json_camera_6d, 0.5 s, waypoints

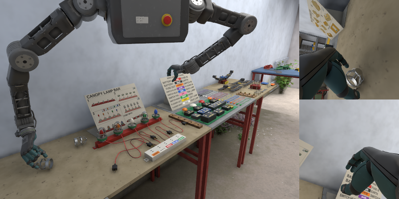R 154 -158 1262, -25 61 75, -40 -77 50, 42, tips 15 18 124, 24 75 126, 6 75 125, -10 40 66. L -525 296 853, 57 77 30, -8 -31 95, 46, tips 15 -5 125, 15 -89 126, 6 -44 74, -10 -40 66. Base. Camera 588, -2 -95 -32
{"right": {"position": [0.154, -0.158, 1.262], "rotation": [-0.881, 0.176, -0.439, -0.402, -0.769, 0.498], "gripper": 0.042, "thumb": [0.015, 0.018, 0.124], "index": [0.024, 0.075, 0.126], "middle": [0.006, 0.075, 0.125], "ring": [-0.010, 0.040, 0.066]}, "left": {"position": [-0.525, 0.296, 0.853], "rotation": [-0.821, 0.560, 0.113, -0.081, -0.310, 0.947], "gripper": 0.046, "thumb": [0.015, -0.005, 0.125], "index": [0.015, -0.089, 0.126], "middle": [0.006, -0.044, 0.074], "ring": [-0.010, -0.040, 0.066]}, "base": [0.000, 0.000, 0.000]}

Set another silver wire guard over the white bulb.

{"right": {"position": [0.154, -0.158, 1.263], "rotation": [-0.881, 0.176, -0.440, -0.402, -0.769, 0.497], "gripper": 0.042, "thumb": [0.015, 0.018, 0.124], "index": [0.024, 0.075, 0.126], "middle": [0.006, 0.075, 0.125], "ring": [-0.010, 0.041, 0.065]}, "left": {"position": [-0.523, 0.308, 0.859], "rotation": [-0.825, 0.555, 0.106, -0.088, -0.311, 0.946], "gripper": 0.046, "thumb": [0.015, -0.006, 0.124], "index": [0.015, -0.089, 0.126], "middle": [0.006, -0.044, 0.074], "ring": [-0.010, -0.041, 0.065]}, "base": [0.000, 0.000, 0.000]}
